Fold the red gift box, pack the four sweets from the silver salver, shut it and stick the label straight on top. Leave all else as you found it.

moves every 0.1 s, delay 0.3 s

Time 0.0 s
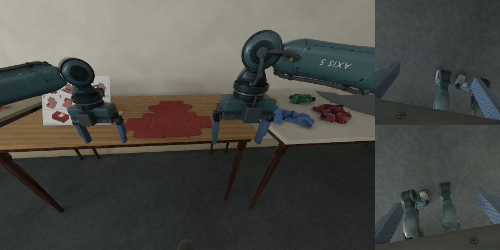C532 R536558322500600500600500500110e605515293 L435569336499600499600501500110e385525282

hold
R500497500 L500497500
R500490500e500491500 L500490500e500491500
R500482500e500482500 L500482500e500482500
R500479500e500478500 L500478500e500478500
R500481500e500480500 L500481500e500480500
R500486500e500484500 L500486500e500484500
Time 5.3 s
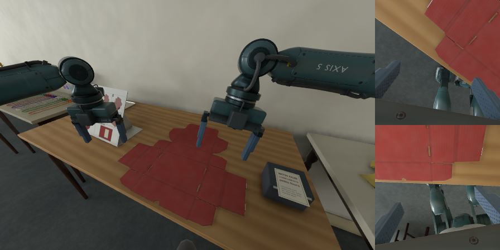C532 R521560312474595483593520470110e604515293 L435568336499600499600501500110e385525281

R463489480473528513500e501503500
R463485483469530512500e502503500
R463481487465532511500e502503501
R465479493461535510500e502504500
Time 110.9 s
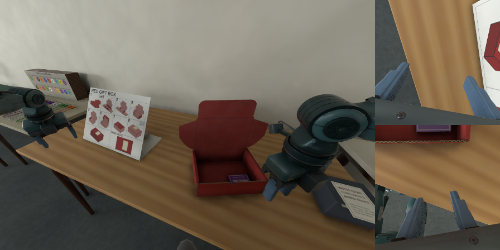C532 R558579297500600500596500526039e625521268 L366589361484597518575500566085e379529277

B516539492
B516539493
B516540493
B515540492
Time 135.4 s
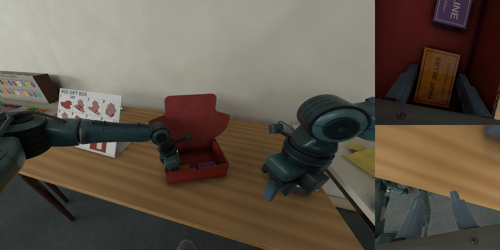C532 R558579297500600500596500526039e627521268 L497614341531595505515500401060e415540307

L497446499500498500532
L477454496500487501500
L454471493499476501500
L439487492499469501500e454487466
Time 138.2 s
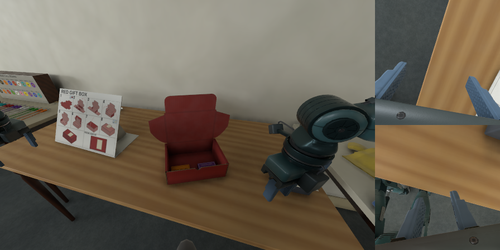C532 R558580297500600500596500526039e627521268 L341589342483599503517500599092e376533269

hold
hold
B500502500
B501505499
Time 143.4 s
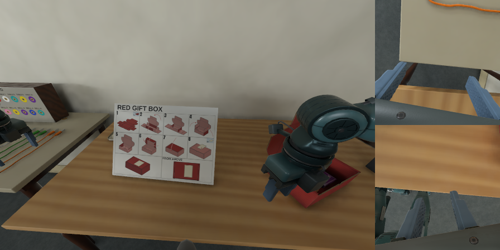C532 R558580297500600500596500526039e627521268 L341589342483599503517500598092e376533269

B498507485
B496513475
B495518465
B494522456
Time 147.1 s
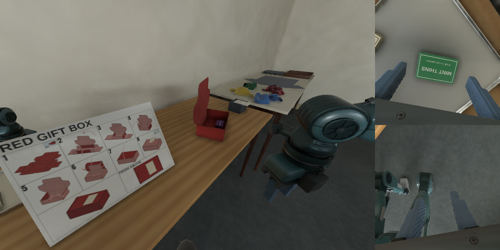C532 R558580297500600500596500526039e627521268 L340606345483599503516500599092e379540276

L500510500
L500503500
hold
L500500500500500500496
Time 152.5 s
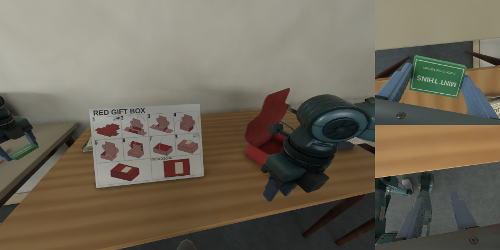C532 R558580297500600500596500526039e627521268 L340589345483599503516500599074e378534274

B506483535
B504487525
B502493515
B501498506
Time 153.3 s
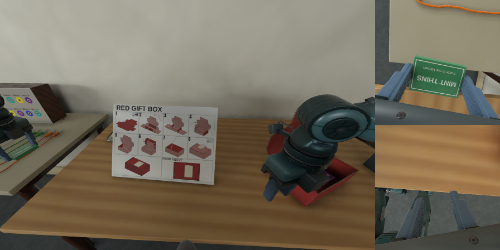C532 R558579297500600500596500526039e627521268 L341589345483599503516500599074e379534274

B498489502
B497486503
B497484503
B496482504
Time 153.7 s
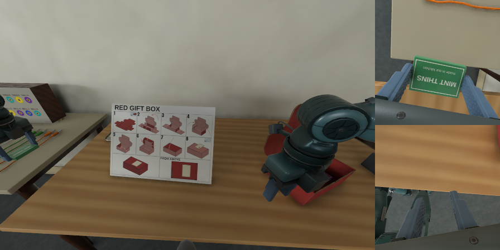C532 R558579297500600500596500526039e627521268 L341589345483599502516500599074e379534274

B496480504
B496477505
B495475505
B494474506
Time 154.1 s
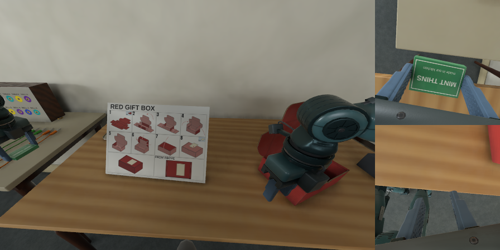C532 R558579297500600500596500526039e627521268 L341589345483599502516500599074e379534274

B494472506
B494470506
B494469506
B493468507
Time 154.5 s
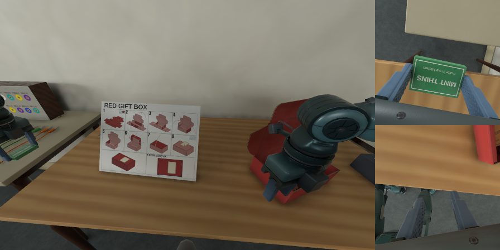C532 R558579297500600500596500526039e627521268 L340589345483599503516500599074e379534275

B493466507
B493464507
B493463508
B492463508
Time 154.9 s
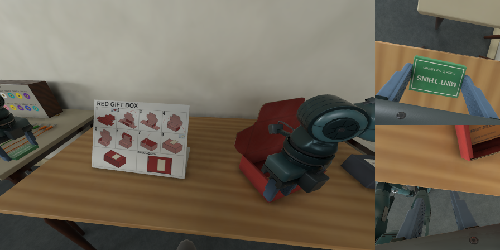C532 R558579297500600500596500526039e627521268 L341589345483599503516500599074e379534274

B492462508
B492462508
B492461508
B492461508
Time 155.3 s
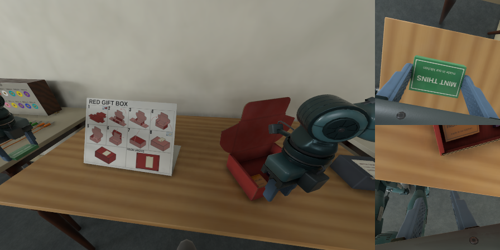C532 R558579297500600500596500526039e627521268 L340589345483599503516500599074e379534274

B492461508
B492461508
B492460508
B492461508
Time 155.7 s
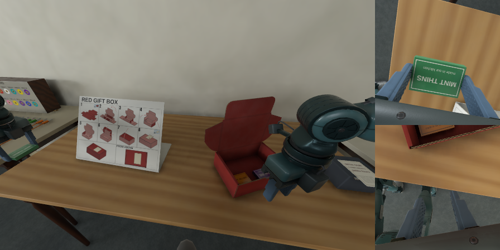C532 R558580297500600500596500526039e627521268 L340589345483598503516500599074e378534274

B492462508
B493462508
B493463508
B493464508
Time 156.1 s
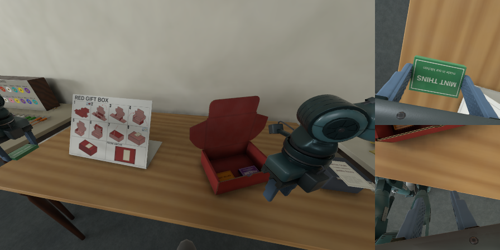C532 R558580297500600500596500526039e627521268 L340589345483598503516500599074e378534274

B493465508
B493466507
B493468506
B493470506
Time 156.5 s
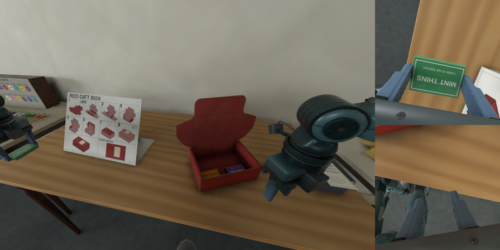C532 R558579297500600500596500526039e627521268 L340589345483599503516500599074e379534274

B494471506
B495472506
B495474506
B495477505
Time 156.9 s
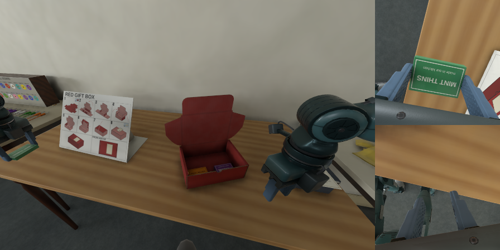C532 R558579297500600500596500526039e627521268 L340589345483599503516500599074e379534274

B495479504
B496480504
B496482504
B497485503
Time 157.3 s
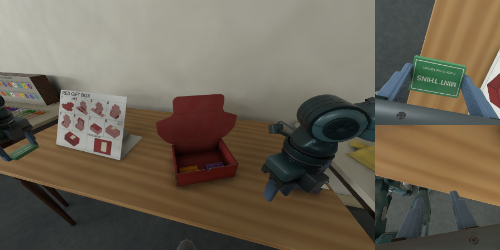C532 R558580297500600500596500526039e627521268 L340589345483598503516500599074e378534274

B498488503
B498490502
B498492501
B499495501
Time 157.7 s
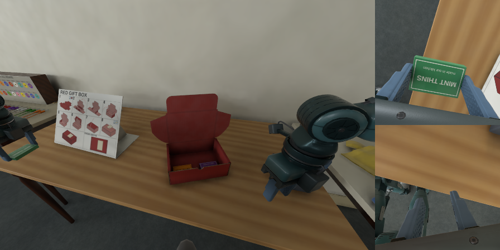C532 R558580297500600500596500526039e627521268 L340589345483598503516500599074e378534274

B499497501
hold
hold
hold
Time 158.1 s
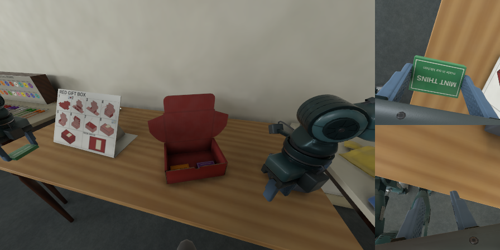C532 R558580297500600500596500526039e627521268 L340589345483598502516500599074e378534274

hold
L514498500500503500500
L530496499500506500500
L543495499500508500500
L552495499500510500500
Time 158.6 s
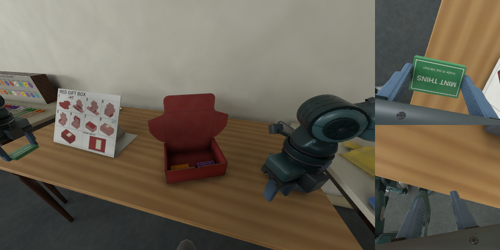C532 R558580297500600500596500526039e627521268 L341589345483599502516500599074e378534273

L560494499500512500500e496495490
L565492499500513499500
L568492498500513499500
L568493498499513499500
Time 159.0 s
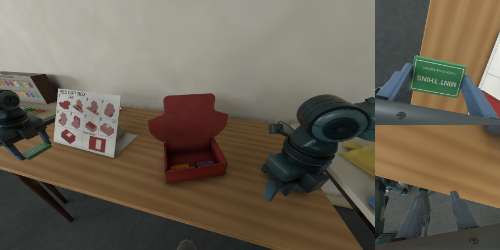C532 R558580297500600500596500526039e627521268 L361587345483598505530500596074e375533266

L567493499499513499500e507491512
L567494499500513500500e510488516
L568493499500513500500e513488520
L568493499500513499500e517488524
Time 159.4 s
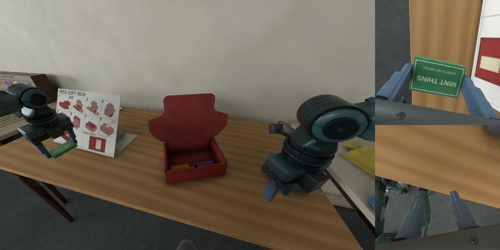C532 R558579297500600500596500526039e627521268 L391584344485598508548500588074e376530269

L568493499500513499500e520487526
L567493499500513499500e524486528
L567494498499513499500
L567494498500513500500
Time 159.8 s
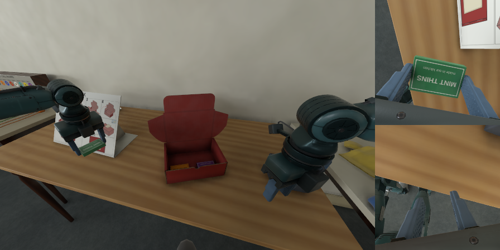C532 R558579297500600500596500526039e627521268 L420581343486598511564500577074e383524279

L567495500500513500500
L567497503500513499500e542491531
L566501508500513499500e547493530
L565505513500514500500e550499528
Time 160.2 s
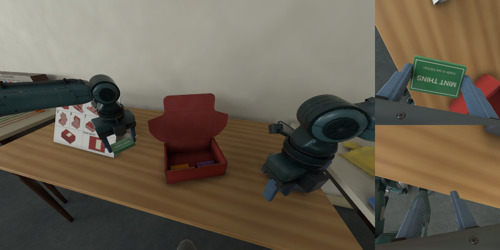C532 R558580297500600500596500526039e627521268 L450578342489598514578500562074e398519293

L564509518500513500500e554505526
L563512522501513499500e555510523
L561514523501513499500e557513519
L560515524501513500500e559516514
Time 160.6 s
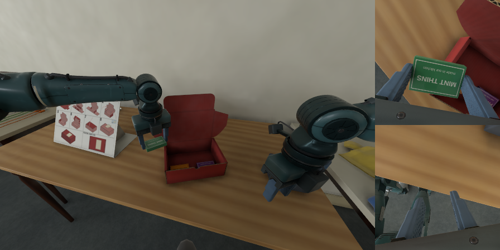C532 R558579297500600500596500526039e627521268 L479579346492599515589501545074e421518305

L559516524501513500500e562519509
L553519522501512499500e558521504
L535529515501508499500e538523501
L515538508e519524502
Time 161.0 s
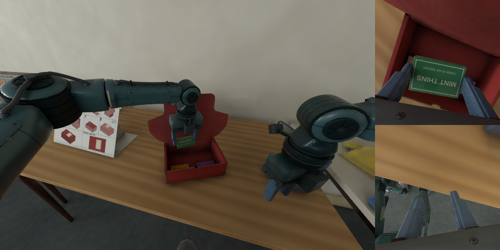C532 R558580297500600500596500526039e627521268 L507586356495599516596501527074e447526312

L503542505501501500500e507523502
L500541503e505522502
L500533501e503518501
L499525500e503513501
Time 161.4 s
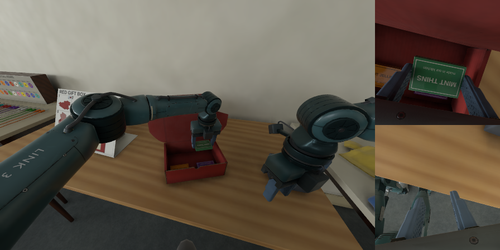C532 R558580297500600500596500526039e627521268 L520597361497599517599500517074e458533312

L499520500
L499516500
L499510500
L499506500500500500510
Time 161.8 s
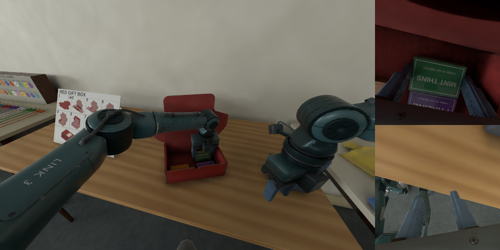C532 R558580297500600500596500526039e627521268 L520613361497598517599500517074e460543312

L499506500499500500509
hold
hold
hold
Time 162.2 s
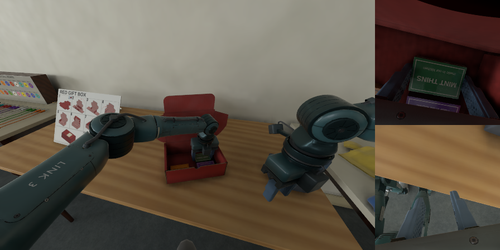C532 R558580297500600500596500526039e627521268 L521616362497598518599500517080e461544312

hold
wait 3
L498493500
L498479500
L499458501
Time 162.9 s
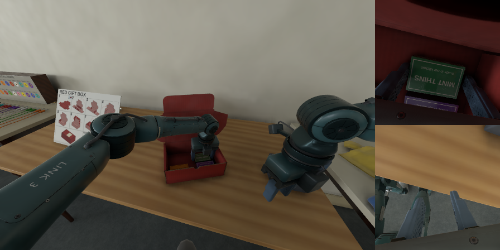C532 R558580297500600500596500526039e627521268 L521616362497598517599500517082e461544312

L498445498500499500525e492469498
L487449490500495500500e481466499
L473461480499489499500e464470499
L458479471498483499500e451477498
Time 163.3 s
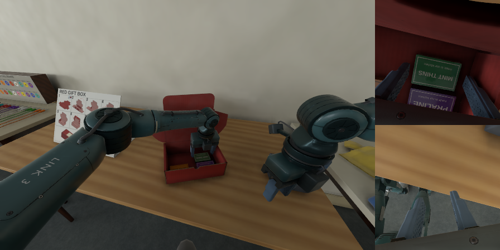C532 R558579297500600500596500526039e627521268 L520603362497598517599500517083e458535312

L449494464497479499500e442483494
L445500462497477499500e441487490
L444501463498477499500e443491486
L441502467498477499500e443494481
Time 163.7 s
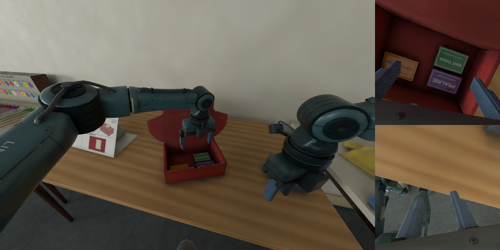C532 R558579297500600500596500526039e627521268 L506589352495599515593499536108e438524311

L438501475497476499500e444497477
L436501487497475498500e447501474
L435502499498476498500e450505471
L434502508499477499500e457508471
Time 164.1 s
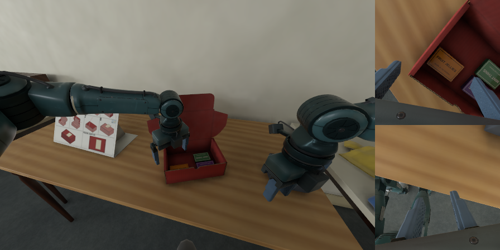C532 R558579297500600500596500526039e627521268 L481589337493599511576499566108e413521303

L435501514499478499500e465509473
L436501517499478498500e470508474
L436501517499478498500
L436500517499478498500
